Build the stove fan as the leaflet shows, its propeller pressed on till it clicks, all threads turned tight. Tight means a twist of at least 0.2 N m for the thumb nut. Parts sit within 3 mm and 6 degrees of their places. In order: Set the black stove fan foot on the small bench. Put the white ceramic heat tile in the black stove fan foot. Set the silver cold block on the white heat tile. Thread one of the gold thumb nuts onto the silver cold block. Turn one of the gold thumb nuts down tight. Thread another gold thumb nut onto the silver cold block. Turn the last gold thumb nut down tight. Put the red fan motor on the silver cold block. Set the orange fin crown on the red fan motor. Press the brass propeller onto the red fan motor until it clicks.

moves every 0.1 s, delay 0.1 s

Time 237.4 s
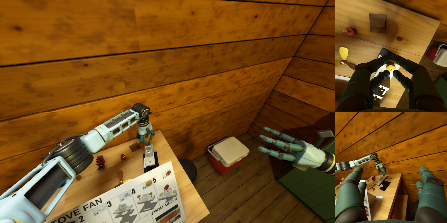C538 R588584318424507565563537569112t519434631i519566631m481566631r481434631e601608217 L467642362500600501559499581006t519511632i519489631m481489631r481511631e425584297

L498509495500472500500
L500507502500519500500
L503505507500556500500m500499501
L505504509500572501500r500499499
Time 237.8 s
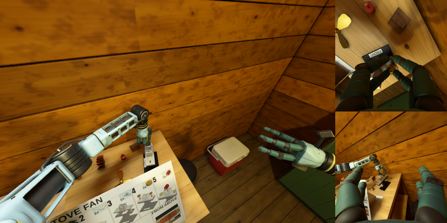C538 R588584318424507565563537569112t519434631i519566631m481566631r481434631e601608218 L467644362500600501537499593006t519511632i519489631m481490630r481512632e426584298

L508504508500576501500
L509504507500577500500m500498502
L510504504501577500500
L511504502501577499500m500497502
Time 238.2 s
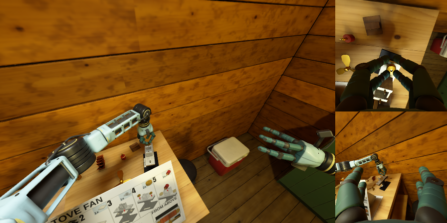C538 R588584319424507565563537569112t519434631i519566631m481566631r481434631e601608218 L469644364500600499594500533006t519511632i519489631m481490630r481512631e430580300

L511504499501577499500
L511504497501577499500
L510503494501577499500m500497503e501501500
L509502493501573499500
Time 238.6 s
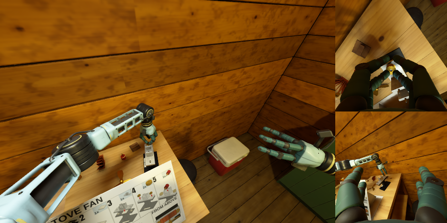C538 R588584319424507565563537569112t519434631i519566631m481566631r481434631e601608218 L473644364500600500586500449006t519511632i519489631m481490630r481511631e431579301

L506502494500553499500
Lm500496502
L501503498500511499500
hold
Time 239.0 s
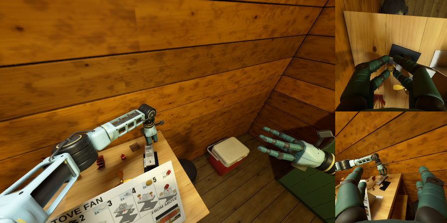C538 R588584319424507565563537569112t519434631i519566631m481566631r481434631e601608217 L475644362500600500546500411006t519511632i519489631m481490631r481511631e431579301

Lm500495502
hold
L499500501500488499500
L497496504500465499500m500494502
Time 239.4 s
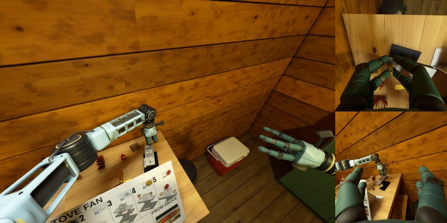C538 R588584319424507565563537569112t519434631i519566631m481566631r481434631e601608217 L475644362500600500545500411006t519511632i519489631m481490631r481511631e431579301

L494495506500443499500
L490495506500430499500
L488497504500425500500m500501499
L487498501500424500500m500503499
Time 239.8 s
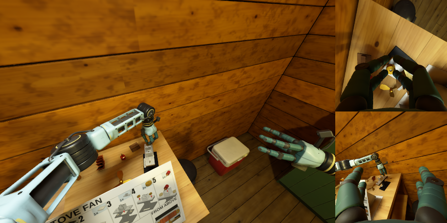C538 R588584318424507565563537569112t519434631i519566631m481566631r481434631e600608216 L473642364501600500593499464006t519511632i519489631m481485633r481511631e430579300

L487499499500424500500
L487499497500425500500m500503499e493509495
L488500495500425500500
L490500492500425500500
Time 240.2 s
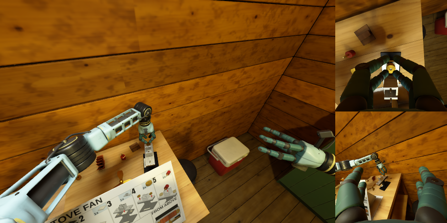C538 R588584318424507565563537569112t519434631i519566631m481566631r481434631e600608217 L469642364500600500587499548006t519511632i519489631m481488632r481511631e428581298

L491502490500424501500
L493506488500424501500
L496509491500450500500
L499507499500497500500
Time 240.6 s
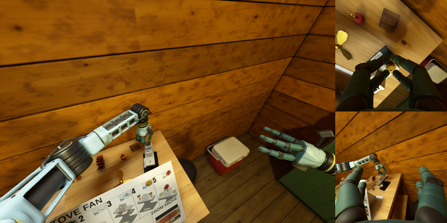C538 R588584318424507565563537569112t519434631i519566631m481566631r481434631e601608217 L467643361499600501530500595006t519511632i519489631m481489631r481511631e425585296

L502506505500540500500
L504505509500565500500
L507505509500574500500m500499501r500500501
L509505507500577500500
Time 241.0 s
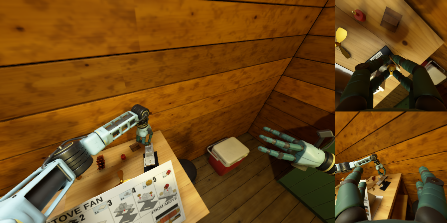C538 R588584319424507565563537569112t519434631i519566631m481566631r481434631e601608218 L468644364501600500571500570006t519511632i519489631m481490630r481511630e427582299

L510505505501577501500m500498501
L511505503501577500500
L511505500501577500500m500499501r500502501
L511505497501577500500e506500501
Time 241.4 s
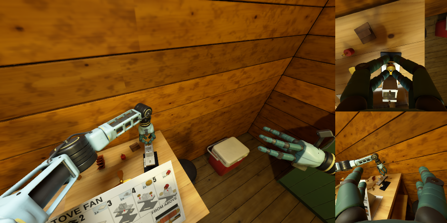C538 R588584319424507565563537569112t519434631i519566631m481566631r481434631e601608218 L471644365500600500600500501006t519511632i519489631m481489631r481509630e431579301

L510504495501577499500
L509503493501577499500r500503502
L505500495500551499500m500499502
L500496500500505499500r500504502
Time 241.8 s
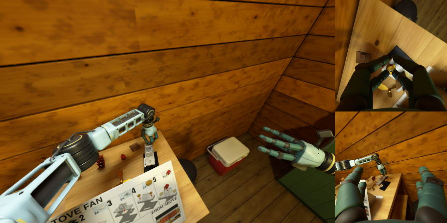C538 R588584319424507565563537569112t519434631i519566631m481566631r481434631e601608218 L474644363500600500566500425006t519511632i519489631m481489631r481510631e431579301

L495494504500461499500
L491495505501436499500
L488496503501427500500m500500499r500499499
L487498501500425500500m500501499
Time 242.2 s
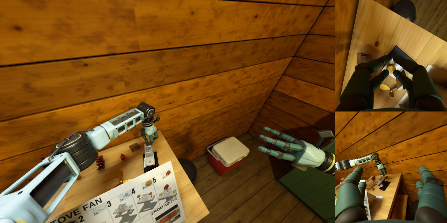C538 R588584318424507565563537569112t519434631i519566631m481566631r481434631e600608216 L473642364501600500589500454006t519511632i519489631m481488632r481513632e430579300

L487499499500424500500
L488500497500424500500e495509495
L488500494500424500500
L489500492500424500500
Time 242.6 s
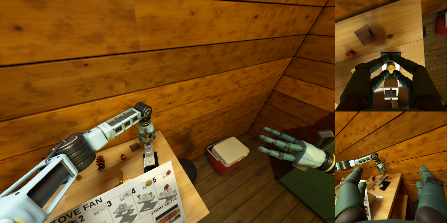C538 R588584318424507565563537569112t519434631i519566631m481566631r481434631e601608217 L469642364500600500592500539006t519511632i519489631m481489631r481511631e428581298

L491502490500425500500
L493506489500425500500
L496509492
L499507499500496500500
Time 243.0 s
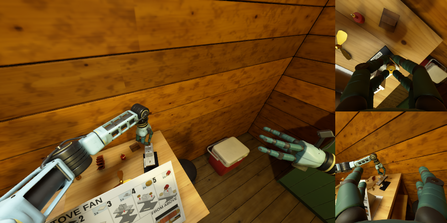C538 R588584318424507565563537569112t519434631i519566631m481566631r481434631e601608217 L467643361500600501531499595006t519511632i519489631m481489631r481511631e425585296

L502506505500540501500
L505505508500566501500
L507505509500575501500
L509505508500577500500
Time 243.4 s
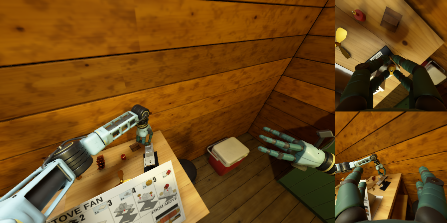C538 R588584319424507565563537569112t519434631i519566631m481566631r481434631e600608218 L468644363500600500572500570006t519511632i519489631m481490630r481513632e427582299

L509505506501577500500r500498499
L510505503501577499500r500497499e510498503
L511505501501577499500r500498500
L511505498501577499500m500499502
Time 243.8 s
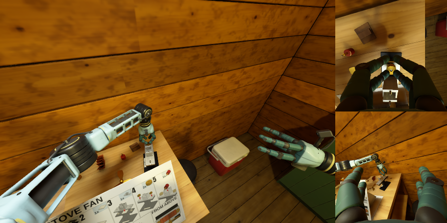C538 R588584319424507565563537569112t519434631i519566631m481566631r481434631e601608218 L471644365500600500599500490006t519511632i519489631m481489630r481512631e431580300

L511504495501576499500
L510503493501576499500r500497499
L507503493500564499500
L504503495500541499500
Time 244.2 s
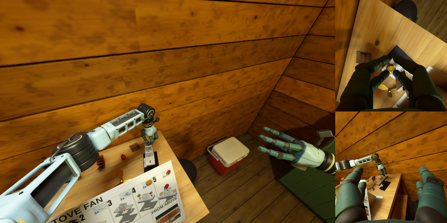C538 R588584319424507565563537569112t519434631i519566631m481566631r481434631e601608218 L474644363500600500566500425006t519511632i519489631m481489631r481512632e431579301

L502503497
hold
Lr500497498
Lr500496498
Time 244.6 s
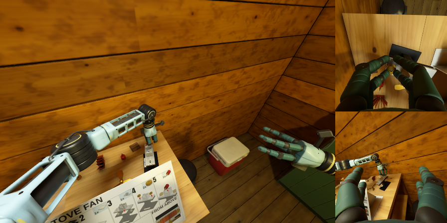C538 R588584319424507565563537569112t519434631i519566631m481566631r481434631e601608217 L475644362500600500545500411006t519511632i519489631m481489631r481512632e431578301

L500502500500497499500
L498499502500477499500
L495495505500453499500
L492495506500435499500m500498501r500499500
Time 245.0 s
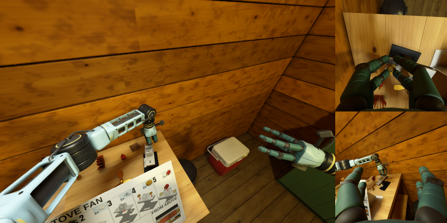C538 R588584318424507565563537569112t519434631i519566631m481566631r481434631e600608217 L474643363500600500563500423006t519511632i519489631m481489632r481509630e431578300

L489495505500427500500m500499501r500502501
L487497502500425500500m500500499e499506498
L487499500500425500500m500501499
L487500498500425500500
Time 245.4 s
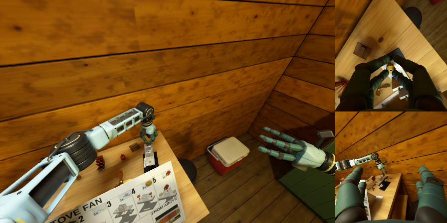C538 R588584318424507565563537569112t519434631i519566631m481566631r481434631e600608217 L472642364500600500599500485006t519511632i519489631m481488632r481510631e430580299

L488500496500424500500
L489500493500424500500
L490500491500424501500
L492504489500425500500
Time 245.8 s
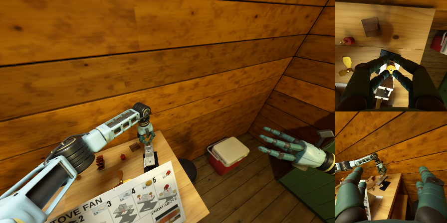C538 R588584318424507565563537569112t519434631i519566631m481566631r481434631e601608217 L468642363500600500575500566006t519511632i519489631m481489631r481511631e426582298

L494508489500432500500
L498509495500473500500
L500506502500519500500
L504506507500556501500
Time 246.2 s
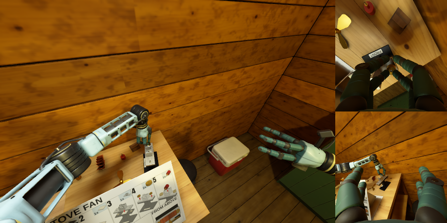C538 R588584318424507565563537569112t519434631i519566631m481566631r481434631e601608217 L467644361500600501524499597006t519511632i519489631m481489631r481511631e425584297

L506505509500571501500
L508505508500576501500e515494506
L510505506500577500500m500499501e515496505
L511505503500577500500r500501501
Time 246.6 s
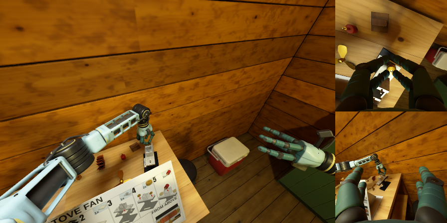C538 R588584319424507565563537569112t519434631i519566631m481566631r481434631e601608217 L468644364500600500585500553006t519511632i519489631m481489631r481510630e429581299

L512505501501577500500
L512505498501577500500
L511505495501577499500r500502501
L510504493500577499500
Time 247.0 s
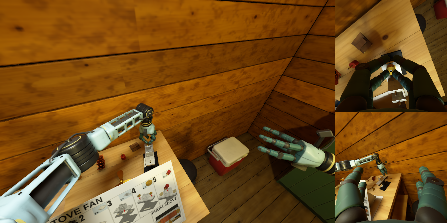C538 R588584319424507565563537569112t519434631i519566631m481566631r481434631e601608218 L472644365500600500595500469006t519511632i519489631m481489631r481510630e432579301

L507502492500569499500r500503502
L503498496500529499500
L497495501500482499500
L493494505500445499500r500504502
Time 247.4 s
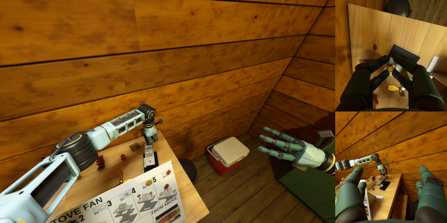C538 R588584318424507565563537569112t519434631i519566631m481566631r481434631e601608217 L475644363500600500560500420006t519511632i519489631m481489631r481510631e431578300

L489495505500430500500r500502500
L488497502500426500500r500499499e499506497
L487499500501425500500
L487500498501424500500
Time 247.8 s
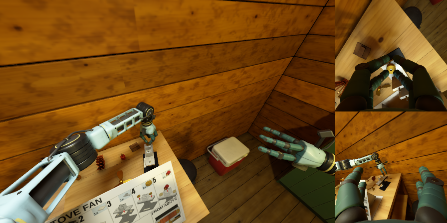C538 R588584318424507565563537569112t519434631i519566631m481566631r481434631e600608217 L472642364500600500599500485006t519511632i519489631m481488631r481512632e430580299

L487500496500424500500
L489500493500424500500
L490500491500424500500
L493504489500424500500
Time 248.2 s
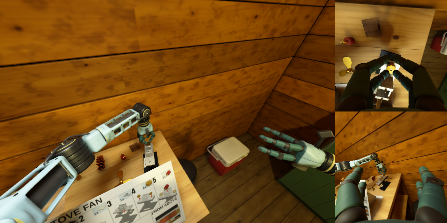C538 R588584318424507565563537569112t519434631i519566631m481566631r481434631e601608217 L468642363500600501575499566006t519511632i519489631m481488631r481511631e426582298

L494508489500432500500
L498509495500473500500
L500506502500520500500
L503506507500556500500
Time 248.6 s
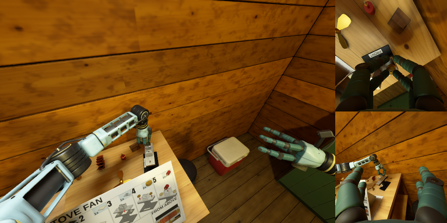C538 R588584318424507565563537569112t519434631i519566631m481566631r481434631e601608217 L467644362500600501529499596006t519511632i519489631m481489631r481511631e425584297

L506506509500571501500
L508506508500576501500
L509505507500577501500
L509505505501577500500e512497504
